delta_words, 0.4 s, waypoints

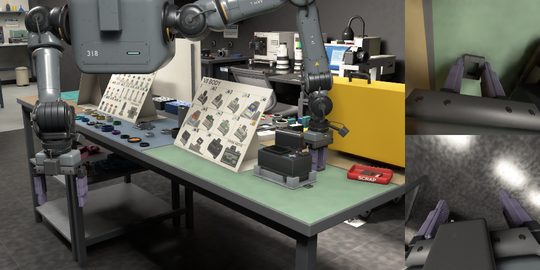R -351 437 1053, 0 100 0, -99 0 15, 94. L 376 500 1466, 0 100 0, -79 0 -61, 33. Base. Camera 1393, 0 26 97, 100 2 0

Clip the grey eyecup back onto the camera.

L up 7 away 1 close 33 B500500500
